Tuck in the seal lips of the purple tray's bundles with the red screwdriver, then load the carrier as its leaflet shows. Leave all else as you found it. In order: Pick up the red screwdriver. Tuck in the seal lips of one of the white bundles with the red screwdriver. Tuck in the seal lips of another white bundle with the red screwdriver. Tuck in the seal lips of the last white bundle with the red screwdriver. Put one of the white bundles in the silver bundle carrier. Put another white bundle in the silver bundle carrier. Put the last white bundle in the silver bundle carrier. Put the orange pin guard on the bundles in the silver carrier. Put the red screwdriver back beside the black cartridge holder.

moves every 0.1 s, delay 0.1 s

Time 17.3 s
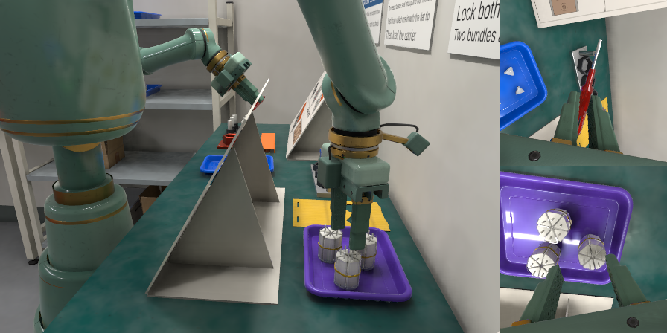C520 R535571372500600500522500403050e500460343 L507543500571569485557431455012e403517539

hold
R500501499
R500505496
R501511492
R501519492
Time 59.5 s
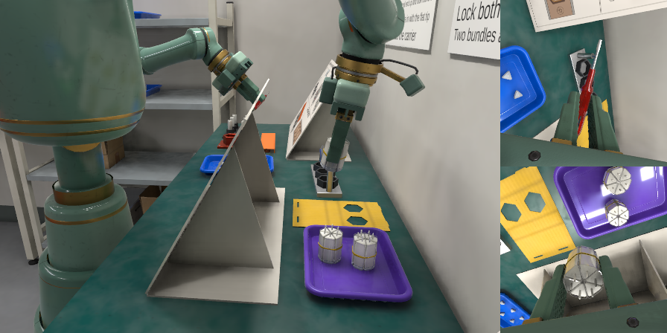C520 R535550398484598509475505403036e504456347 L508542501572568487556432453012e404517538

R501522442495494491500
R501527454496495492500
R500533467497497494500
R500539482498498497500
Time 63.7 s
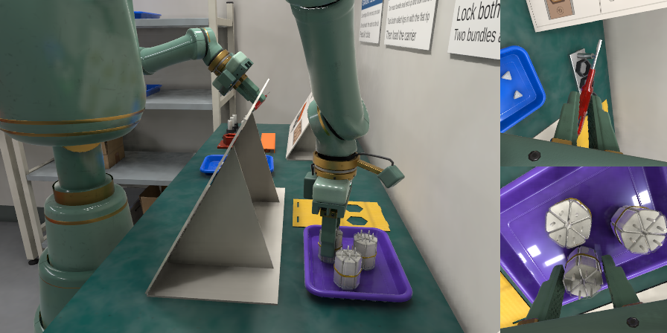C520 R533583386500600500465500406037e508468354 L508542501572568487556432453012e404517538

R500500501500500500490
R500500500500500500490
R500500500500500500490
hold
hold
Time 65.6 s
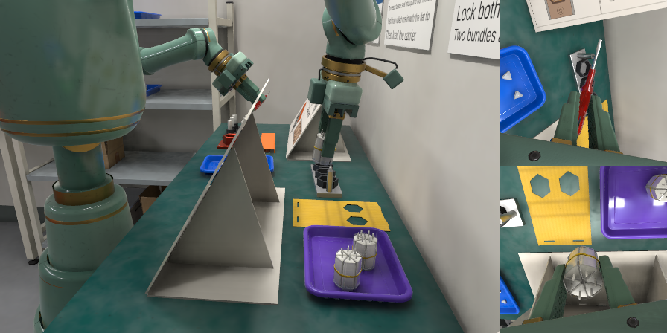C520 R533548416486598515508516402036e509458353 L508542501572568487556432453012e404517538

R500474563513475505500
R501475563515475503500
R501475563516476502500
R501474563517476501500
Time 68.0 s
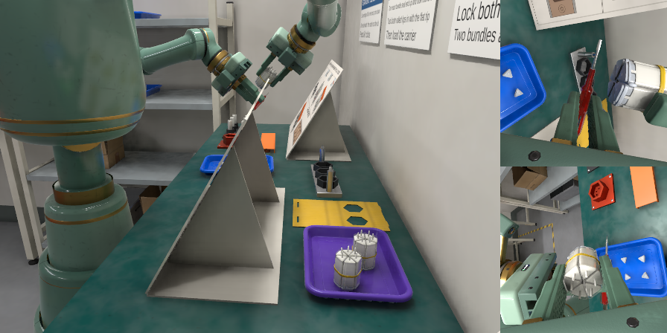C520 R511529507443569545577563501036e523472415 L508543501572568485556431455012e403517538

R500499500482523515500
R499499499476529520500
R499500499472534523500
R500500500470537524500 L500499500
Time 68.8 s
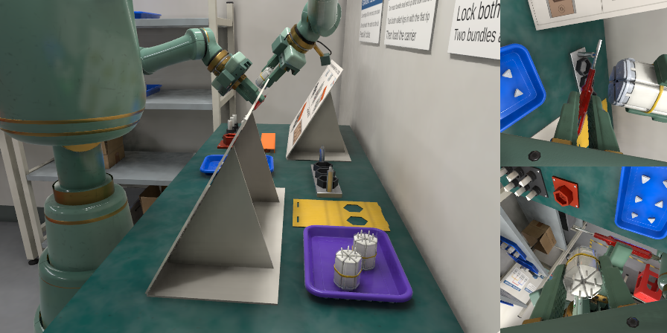C520 R511529507443569546498554416036e524469415 L508542501572568486556431455012e403517539

R500499499470537525500
R499500500469537525500
R499500500469537525500e501489504 L500499499
R500499500469537525500
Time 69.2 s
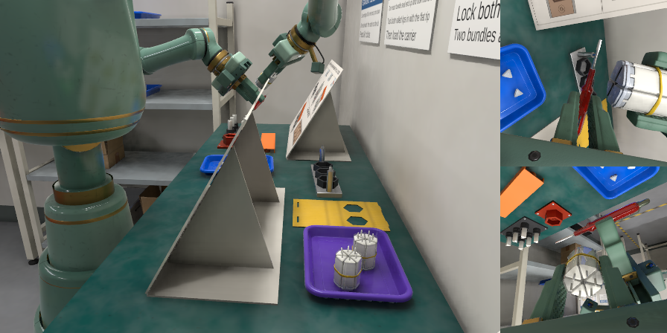C520 R511529507443568546439503420036e524466416 L508542501572568485556431455012e403517539

R500499499470536524500
R499500499474532521500
R499500500478527518500
R499500500484519513500
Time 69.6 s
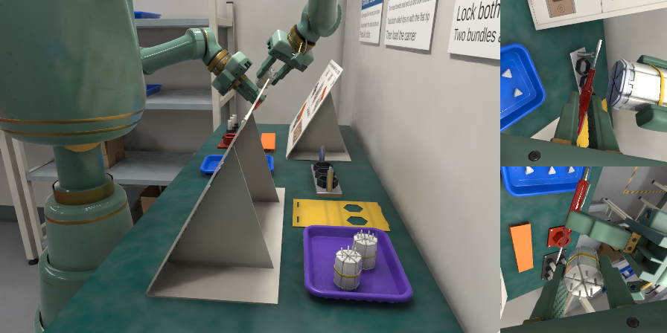C520 R511528507443568546418452470036e524462417 L508542500572568486556431454012e403517538

R500499500490511508500
R500499500495506504500
hold
hold
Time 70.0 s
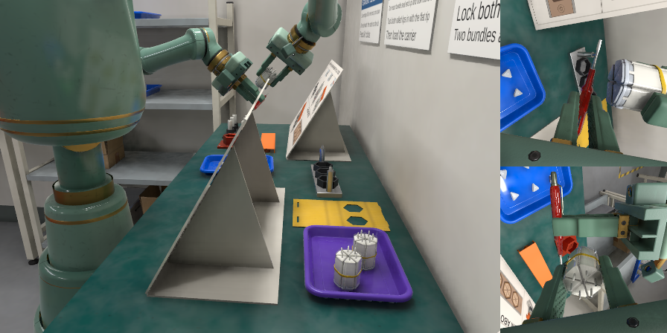C520 R511529507443568546422438496036e524461418 L508542500572568485556431455012e403517538

R500499499504496497500 L497499495
R500499499508491493500 L495498489
R499500499515482488500 L491498479
R499500500520475483500 L488497472
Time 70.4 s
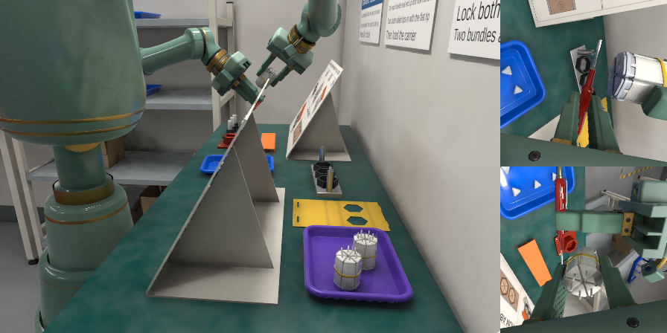C520 R511528507444568546420442488036e524461418 L507542498572568485556431455012e403518537

R500499500523472481500 L487494474
R499499499523472482500 L487491481501500501500
R499500499518479486500 L489489490
R499500500511487491500 L492490497500500500500
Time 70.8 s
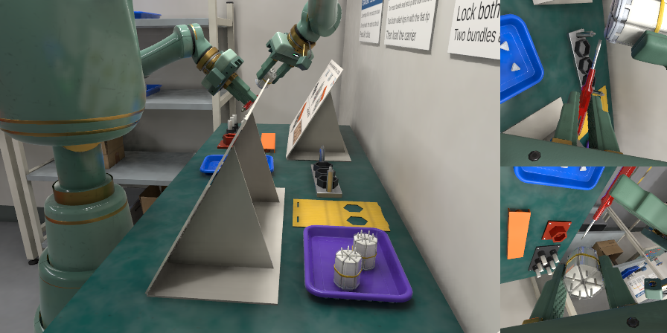C520 R511528507443568546423474442036e524464417 L502540488572568486557431454012e402521532

R500500500505494495500 L495494500
hold
R500499500500500500500 L500499500
hold
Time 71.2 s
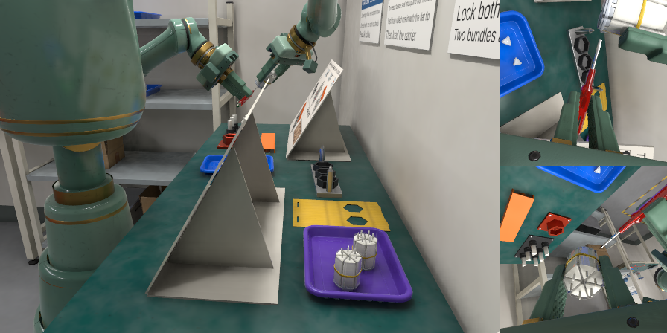C520 R511529507444569546428487431036e524465416 L499537488572568486557431454012e401521532

hold
L501499502
L502499504
L502499505
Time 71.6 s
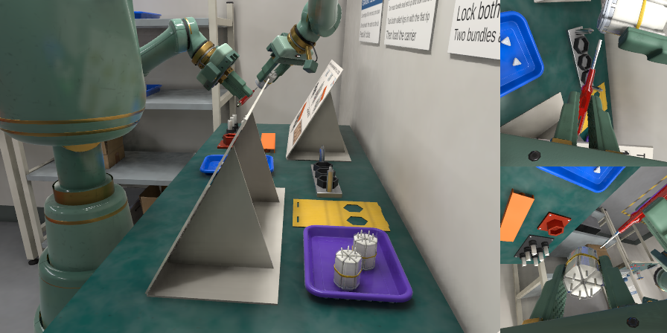C520 R511528507443568546428487431036e524465416 L500537488572568486557431454012e402521532

L502498505
L502498505
L502498505
hold
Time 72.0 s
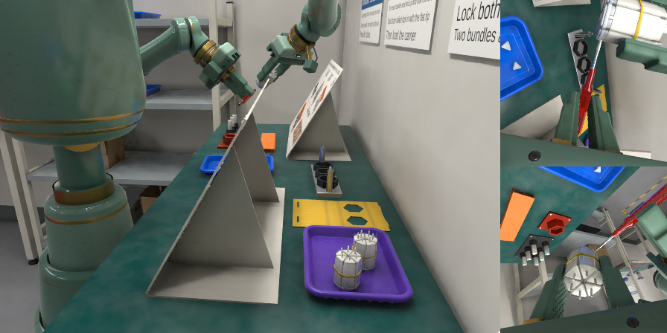C520 R511528507444568547428487432036e524465416 L501536490571569486557432454012e402520534

hold
L501499502
hold
L499500499
R498501498500498500500 L498501495
R498500498502495498500 L497502493
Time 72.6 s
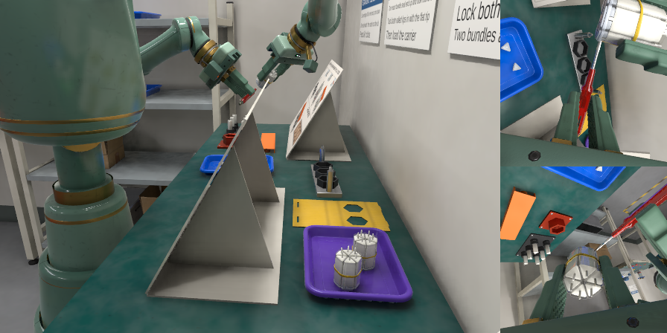C520 R511528507444568547428488432036e524465416 L501536490571569486557432454012e402520534

R499499499507491494500 L496501492
R500499500514483488500 L497501495
R500500500521475483500
R500500500526468479500
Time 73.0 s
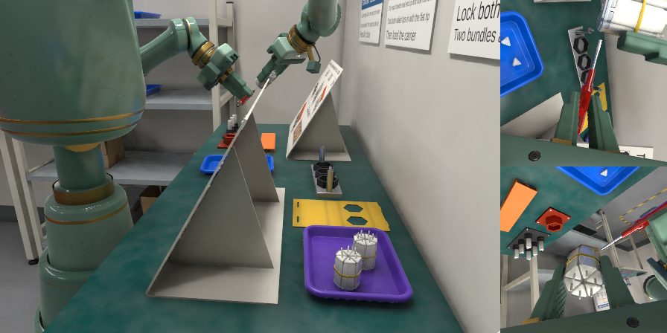C520 R511528507443569546438502421036e524465416 L500537488572568486557431454012e402521532

R500500500530464476500
R500499500532462474500 L499499500
R499500499533461473500
R499500500533461473500
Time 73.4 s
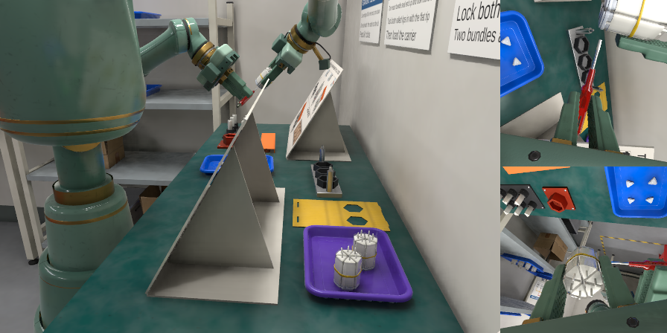C520 R511528507443568546491550414036e524468415 L500537488571568486557431454012e402521532

R500500500532461474500
R500499500532461474500
R499499500532461474500
R499500500532461474500
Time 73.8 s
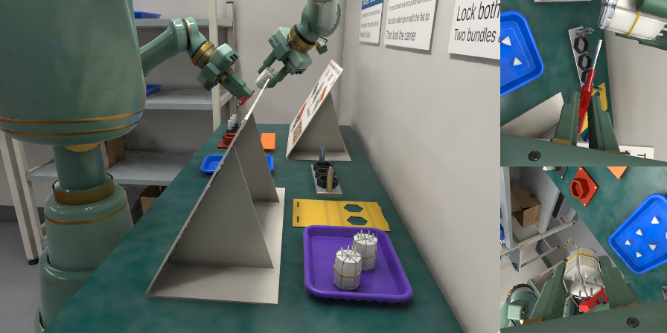C520 R511528507443569546556573460036e523471414 L500537488571569486557431454012e402521532

R500500500532461474500
R500500500532461474500
R499499500533461474500 L500499501
R499499499532461474500
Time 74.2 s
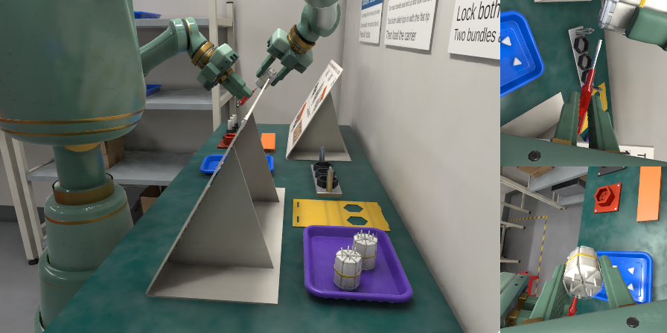C520 R511529507443569546582546533036e523473414 L500537488571569486557431454012e402521532

R500499499532461474500
R500500500532461474500
R500500500532461474500
R500499500529465477500
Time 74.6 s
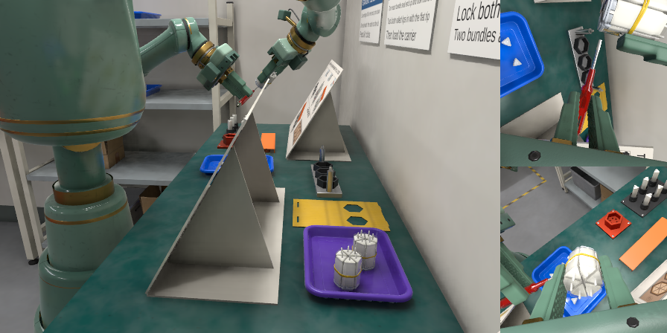C520 R511529507443569546554489583036e522475414 L500537488571568486557431454012e402521532

R499499500524470481500
R499500500517479486500 L499499500
R499500500511487491500
R500500500505494495500
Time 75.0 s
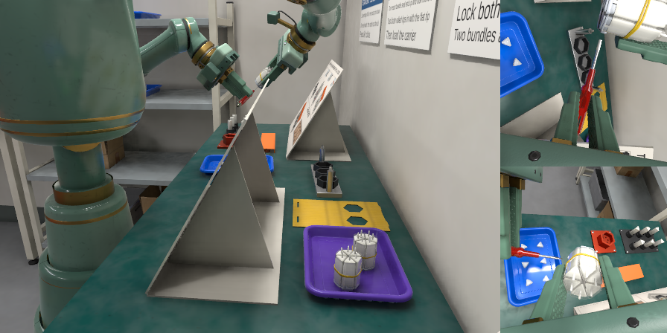C520 R510528507443568546507449586036e522476414 L500537488572568486557431454012e402521532

R500499499502498498500
hold
hold
R499500500 L501499501
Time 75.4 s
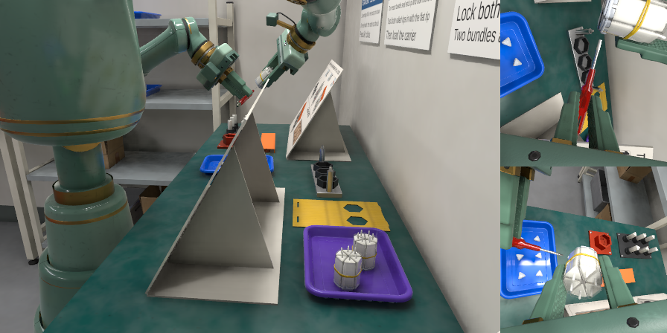C520 R511528507444569546500444583036e522476413 L500537488571568486557431454012e401521532

L502498503
L502498505
L502498505
L502498504
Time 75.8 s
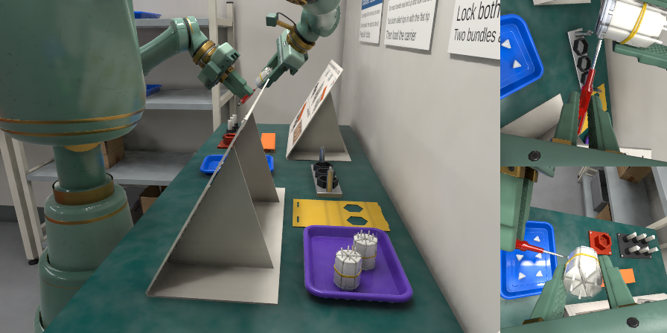C520 R510528507444569546500444583036e522476413 L500536489571569486557432454012e402520533

L502498504
hold
L501499503
hold
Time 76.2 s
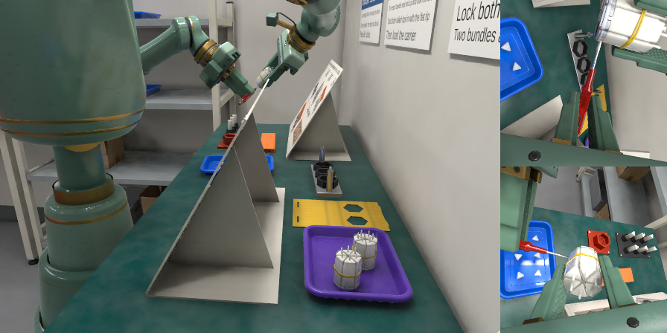C520 R511528507444568547500444583036e522476413 L501536490571569485557431454012e402520534

L500499501
L498501497
L497503492
R500500499496503503500 L500508491
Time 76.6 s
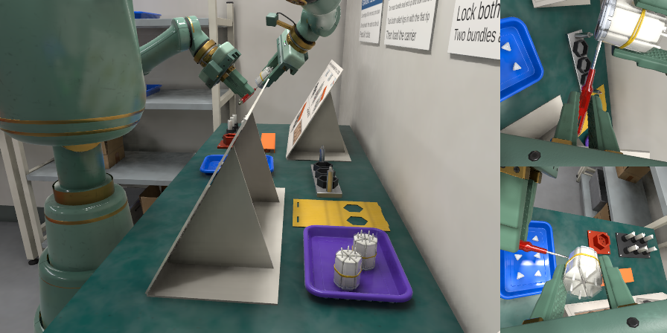C520 R510528507444568546500444583036e522476413 L501536490571569486557432454012e402520534

R500499500492509506500 L504512494
R500499500485518512500 L508512504
R500500500479525517500 L510508514
R500500500477529520500e502495501 L512504524
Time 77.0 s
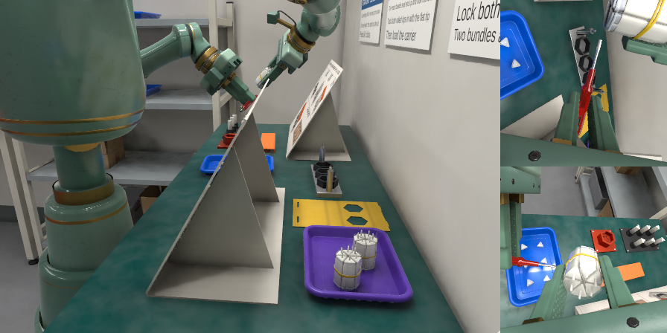C520 R510528507443569546517455588036e522476414 L502541488572569486557432454012e402520532

R499499501477528519500 L512502528
R500499500482522514500 L509501524
R499500499489514509500 L506500517
R499499499495506504500 L503499508
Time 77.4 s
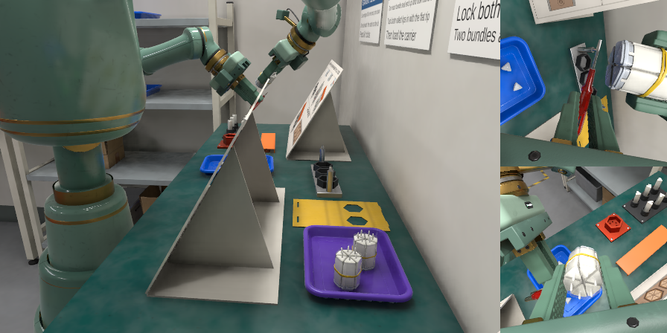C520 R511529507443569546557493582036e522474414 L507542498571569486557432454012e404517538

hold
hold
R500500500500500500500
hold
hold
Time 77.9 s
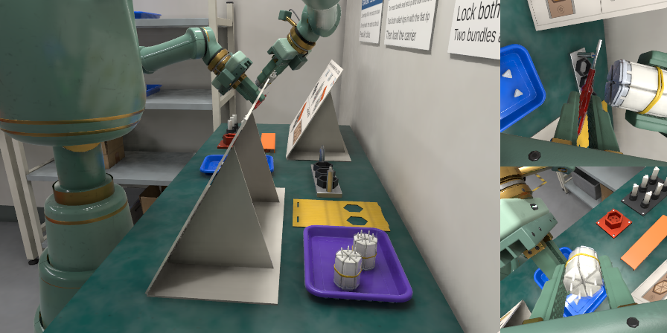C520 R511529507443569545562499579036e522474414 L508542501572568486557431454012e404516539

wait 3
R503495497
R508489493
R515480485
R519472475499500499500
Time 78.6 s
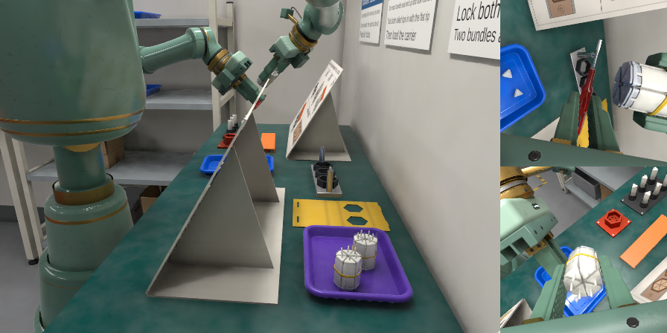C520 R512527505443569546562499579036e523473413 L508542501571568486557431454012e404516539

R519468461497501497500
R515469450495500495500
R510473442493500494500
R507479439492500493500
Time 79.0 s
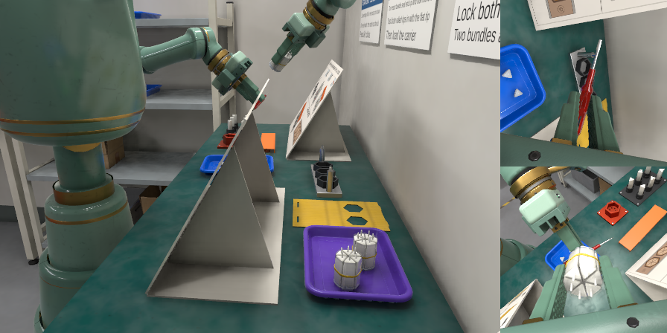C520 R520514490447573544563499578036e526464399 L508542501571568486557431454012e404516539

R507487436492501492500
R507494434492500492500
R506499433492500493500
R506501433492501493500
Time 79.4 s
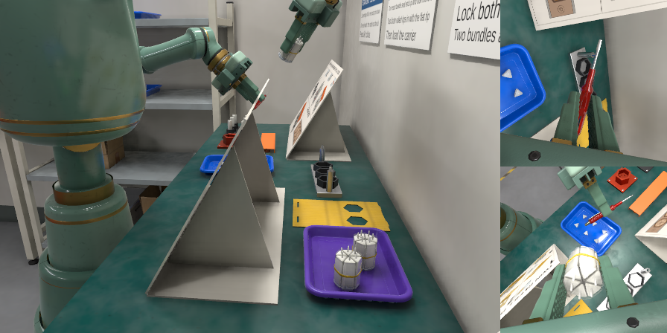C520 R523508464456582537564499577036e522456377 L508542500571568486557431454012e404516539

R507501433492501493500
R507501433492500492500
R507503433492500492500
R507506434492501492500
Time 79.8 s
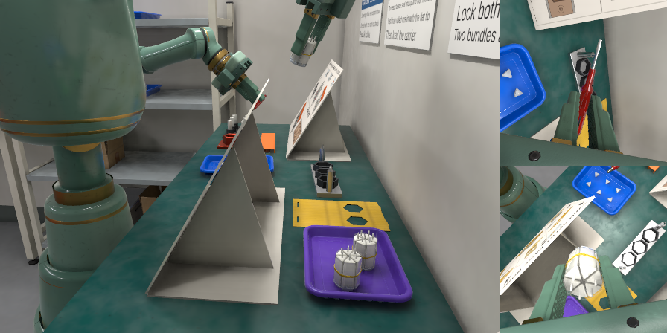C520 R526508436466590529565500576036e512453356 L508542500571568486557431454012e404516539

R507515437491501492500
R506526443491501492500
R506541454492501492500
R505552462492501491500
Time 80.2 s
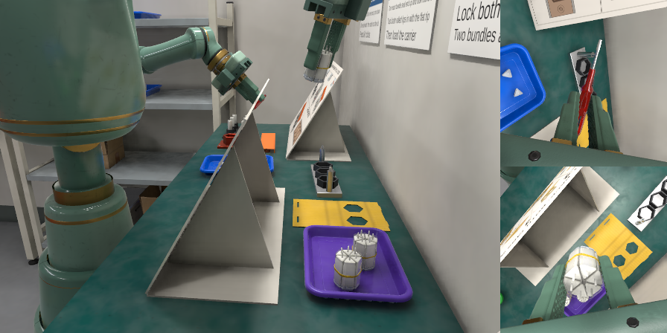C520 R529515410478596519566501575036e499453342 L508542500572568486557431454012e404516539

R505557468492501491500
R505558471493501491500
R504559472493501491500
R503559473494501492500
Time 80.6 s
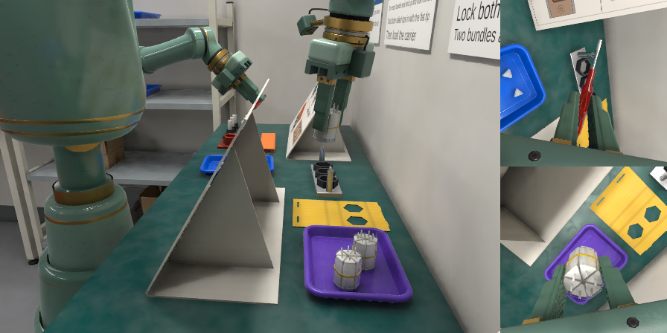C520 R531538396489599508567501574036e495455340 L508542500571569486557432454012e404516539

R503557478495501493500
R502553485496501495500
R501550492e521513520
R500546497499500498500
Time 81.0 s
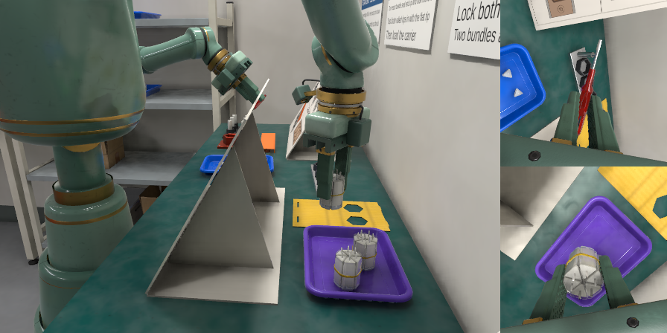C520 R532562386498600501568501573036e500459344 L508542500571569486557432454012e404516539

R501538499
R498531499
R499521500
R499513500
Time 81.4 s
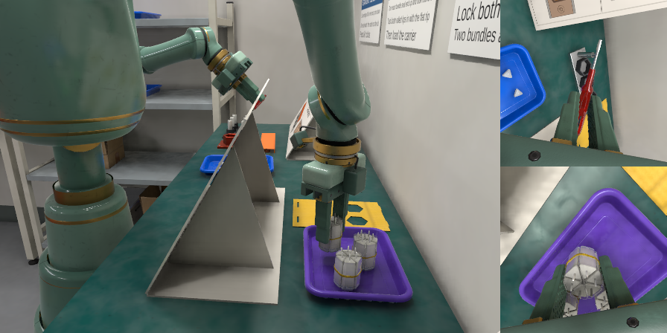C520 R532579386500600500568500573036e507465352 L508542500571569486557432454012e404516539

R500507500
R500504500500500500514
hold
hold
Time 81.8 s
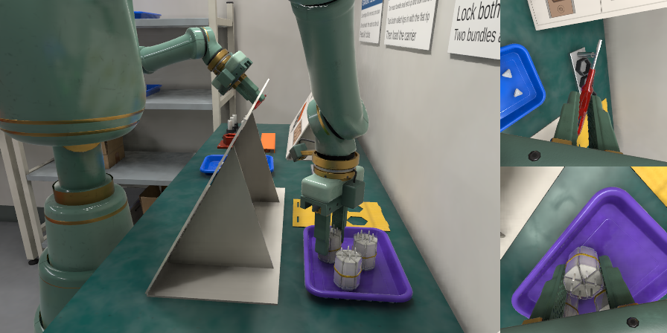C520 R532583386500600500569500573041e509467354 L508542500571568486557431454012e404516539

hold
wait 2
R500493500
R500485500
R504475499
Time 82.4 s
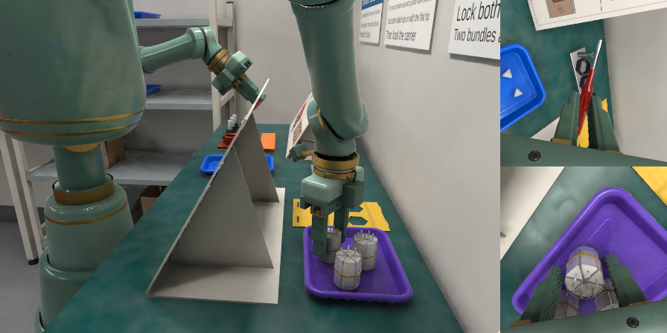C520 R532582385500600500569500573050e508467354 L508542500571569486557432454012e404516539

R509471497
R519477493500499500500
R527488490
R527496490500499500500
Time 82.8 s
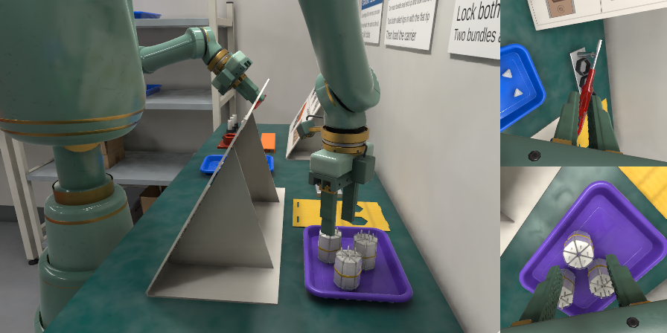C520 R536572384500600500568500573050e505462349 L508542500572568486557431454012e404516539

R519499493
R509500497
hold
R500500500
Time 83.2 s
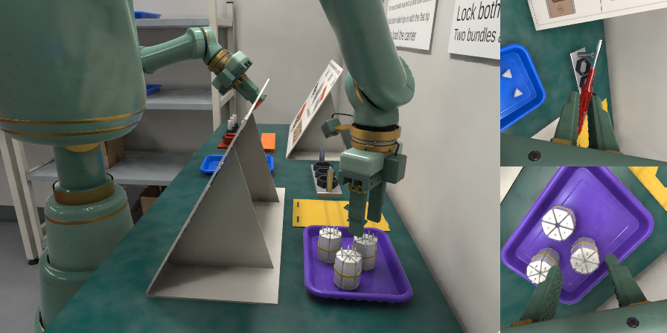C520 R545571381500600500568500574050e507463351 L508542500571569486557432454012e404516539

hold
R500500500500499500500
R500500500500495500500
R500500500500490500500
R500500500500482500500
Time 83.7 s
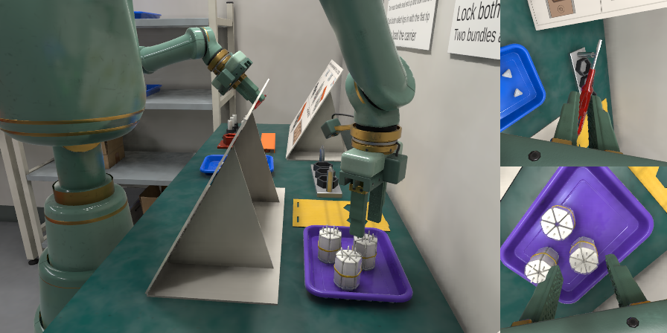C520 R545572381500600500565500576050e507463351 L508542500571568486557432454012e404516539

R500501500500473500500
R500502499500465500500
R500502499500460500500
R500502499500460500500
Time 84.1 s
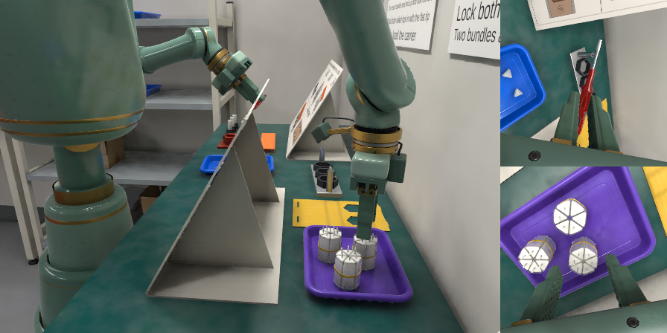C520 R545572381500600500533500594050e507463352 L508542500571568486557431454012e404516539

R500502500500462500500
R499504500500469500500
R499507500500478500500e505501506
R500515500500488499500
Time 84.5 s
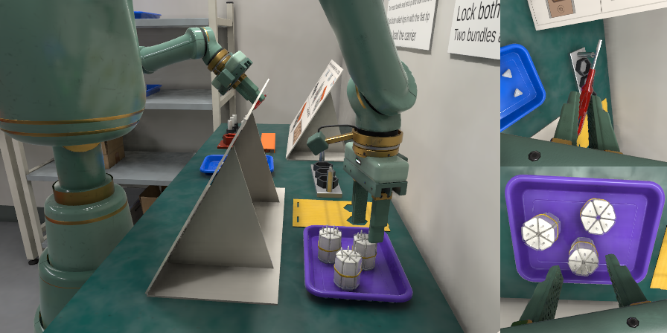C520 R545573381500600501480499598050e507464352 L508542500571568486557431454012e404516539

R501521500499495499500
R499521500
R499515500500500500500
R499507500
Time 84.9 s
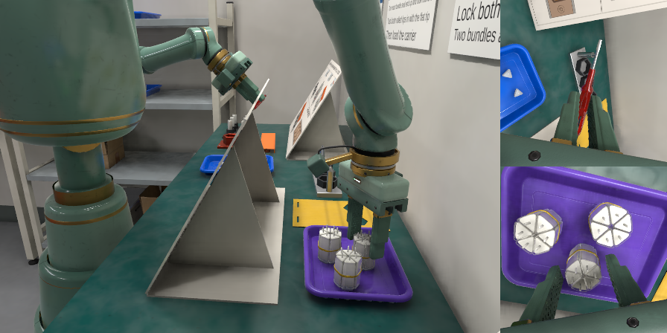C520 R545581381500600500468500595050e511467357 L508542500571569486557432454012e404516539

R500502500500500500460
R500500500500500500460
R499500500500500500463
hold
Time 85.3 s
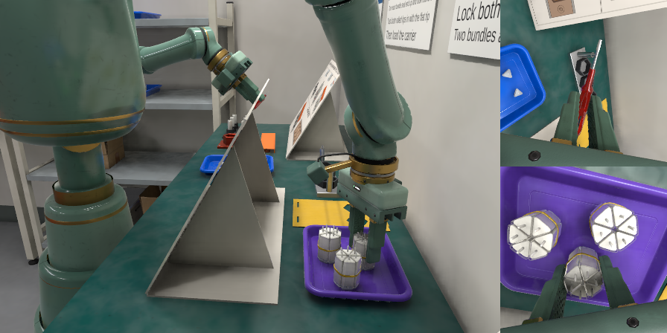C520 R545583381500600500468500595036e511469358 L508542500572568486557431454012e404516539

hold
hold
R500493500
R500485500
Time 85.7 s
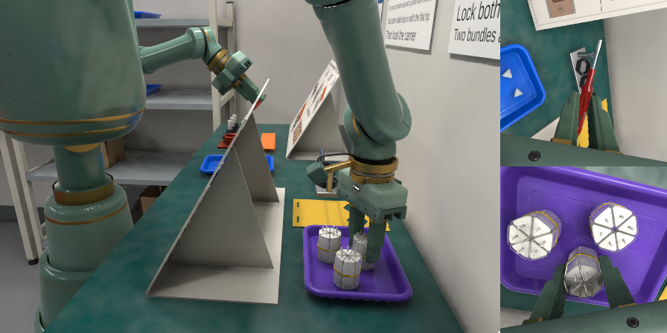C520 R545583381500600500468500595036e511469358 L508542500571569486557431454012e404516539

R500471500
R499459501500502500500
R498448508501507502500
R496443516501513504500
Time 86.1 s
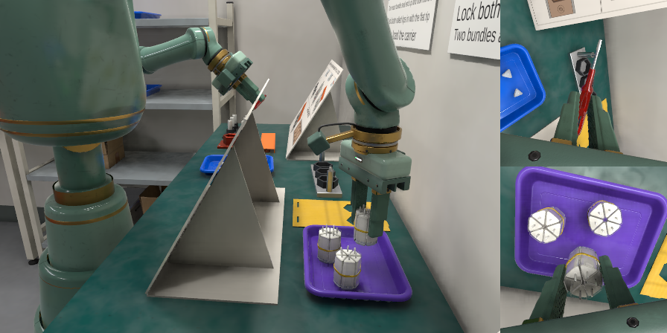C520 R545569381500600500471500596036e507462352 L508542500572568486557431454012e404516539

R493444528502523507500
R490449538502531509500
R489453544502535510500
R489454547503537511500
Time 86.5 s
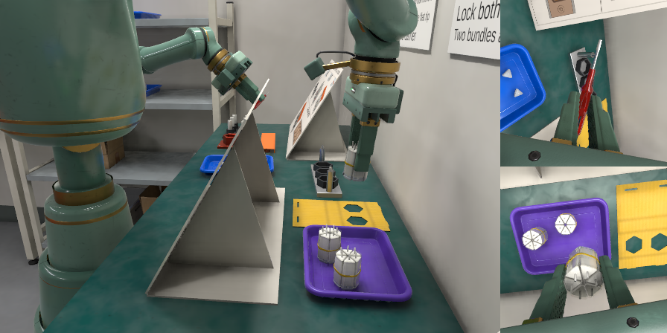C520 R542547394492600504506496600036e503457346 L508542500572568486557431454012e404516539

R489454549502538512500
R488454549501538513500
R488455548499537514500e515490516
R489455548498536515500
